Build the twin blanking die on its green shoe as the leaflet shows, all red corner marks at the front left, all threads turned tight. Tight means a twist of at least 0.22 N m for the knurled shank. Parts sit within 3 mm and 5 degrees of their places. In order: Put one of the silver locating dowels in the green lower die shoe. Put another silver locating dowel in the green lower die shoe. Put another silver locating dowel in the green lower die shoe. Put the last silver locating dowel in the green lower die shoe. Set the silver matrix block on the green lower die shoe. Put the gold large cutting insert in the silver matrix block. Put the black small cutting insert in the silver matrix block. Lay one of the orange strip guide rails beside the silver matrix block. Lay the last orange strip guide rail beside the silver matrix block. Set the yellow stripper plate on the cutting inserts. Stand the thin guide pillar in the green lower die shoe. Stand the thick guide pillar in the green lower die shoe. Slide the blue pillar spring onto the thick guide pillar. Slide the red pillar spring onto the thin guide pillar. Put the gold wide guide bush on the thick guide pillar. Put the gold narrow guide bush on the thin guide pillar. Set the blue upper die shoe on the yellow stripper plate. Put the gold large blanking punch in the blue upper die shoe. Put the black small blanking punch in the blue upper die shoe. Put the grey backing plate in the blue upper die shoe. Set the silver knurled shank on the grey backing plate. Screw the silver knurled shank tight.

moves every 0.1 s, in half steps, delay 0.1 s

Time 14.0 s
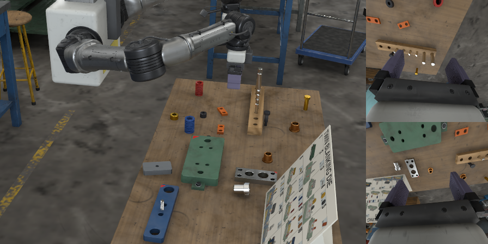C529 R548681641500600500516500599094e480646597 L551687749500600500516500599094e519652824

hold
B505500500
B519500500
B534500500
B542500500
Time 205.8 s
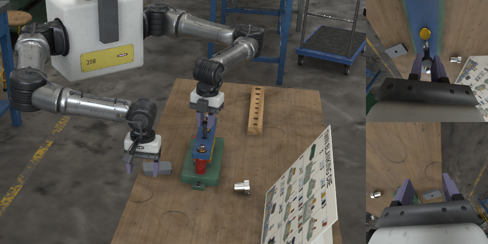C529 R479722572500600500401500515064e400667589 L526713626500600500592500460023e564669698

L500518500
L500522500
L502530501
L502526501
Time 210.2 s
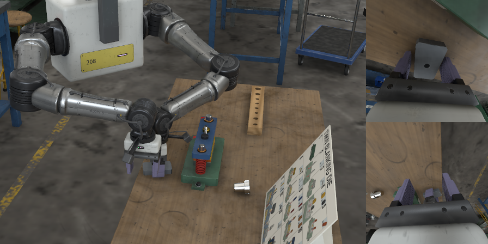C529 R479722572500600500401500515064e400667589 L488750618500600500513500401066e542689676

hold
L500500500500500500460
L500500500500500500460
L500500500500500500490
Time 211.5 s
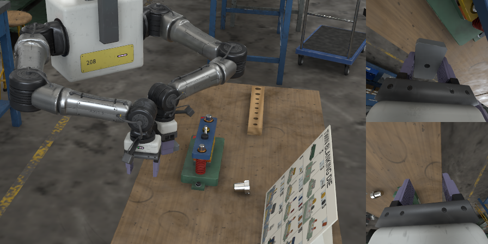C529 R479722572500600500401500515064e400667589 L494729620500600500548500412050e548679679

L569424522500428500500
L577430526500428500500
L583440528500430500500e546464558
L586452528500432500500
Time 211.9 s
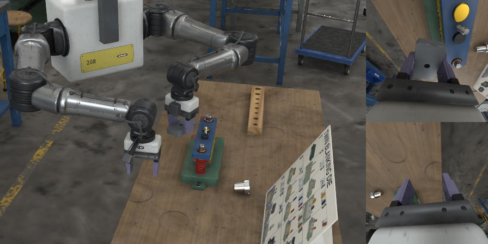C529 R479722572500600500401500515064e400667589 L509714625500600500585500448050e557671688

L581468527500442500500
L572486525500458500500
L549506516500478500500
L525516507500490500500
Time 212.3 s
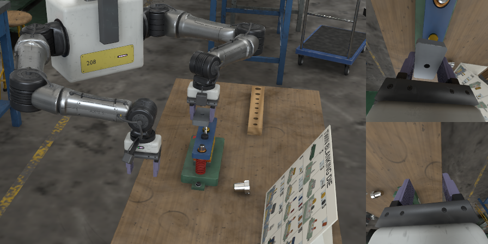C529 R479722572500600500401500515064e400667589 L525709631500600500598500483050e565668700

L507512501
hold
hold
hold
L500510500
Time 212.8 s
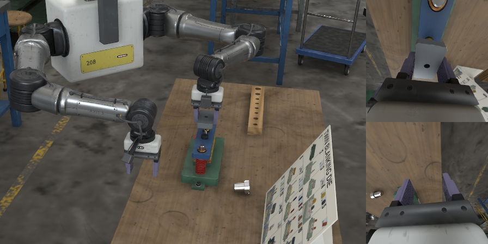C529 R479722572500600500401500515064e400667589 L526712631500600500599500485050e566669702

L500522500501502498500
L500524500
L498516499
L501518498
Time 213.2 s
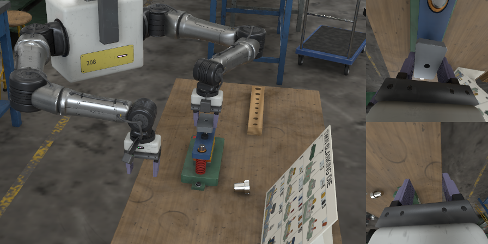C529 R479722572500600500401500515064e400667589 L526715631501600501599499484050e566671702

L501524498
L500524500
L500516500
L500512500
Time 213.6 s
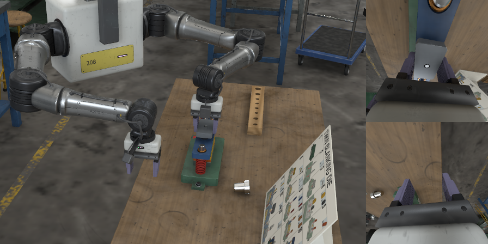C529 R479722572500600500401500515064e400667589 L526721631501600500599499484050e566674702

L501512498
L500508500
hold
hold
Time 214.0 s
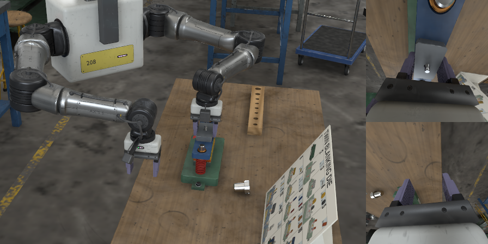C529 R479722572500600500401500515064e400667589 L526723631501600500599500484050e566675702

L500502500500500500510
L500502500500500500508e500494500
hold
hold
hold
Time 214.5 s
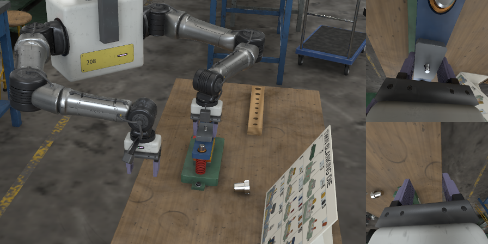C529 R480722572500600500401500515064e400667589 L526723631500600500599500484050e566674702

hold
L500490500
L500472500
L508454491499490502500
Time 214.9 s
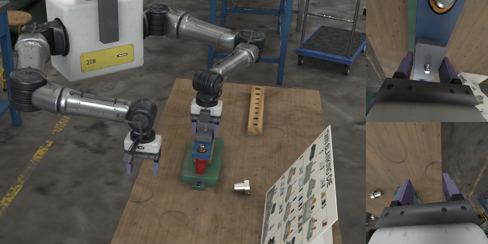C529 R479722572500600500401500515064e400667589 L526723631500600500599500484058e566674702

L516444474497472500500
L525452456496452499493
L532476441493438499500
L536500436491432498500
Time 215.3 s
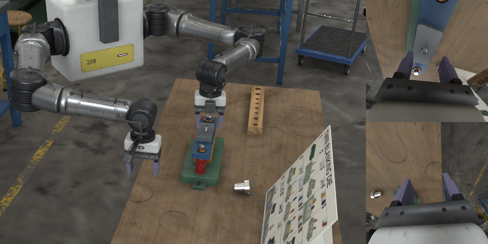C529 R480722572500600500401500515064e400667589 L529713626500600499600500502058e565670700

L537516435493430497500e479502468
L536524436493428497500e476500463
L537528438492428494500e473510463
L536532442492430494500e470516458
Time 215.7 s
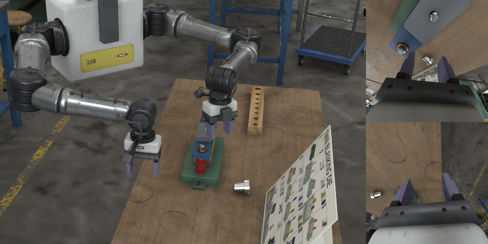C529 R479722572500600500401500515064e400667589 L537715613504600495586500551051e561670693

L535536443494430495500e465516454
L534542445495428493500e459520452
L533544447496428492500e452522448
L529548451496434492500e449522449
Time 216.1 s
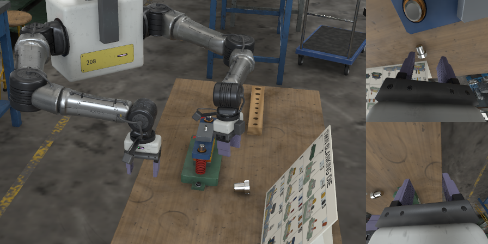C529 R479722572500600500401500515064e400667589 L544722601511599495550499587051e553674684

L527554457496444492500e448522453
L521550468498460493500e452524461
L512540482498478496500
L505526491
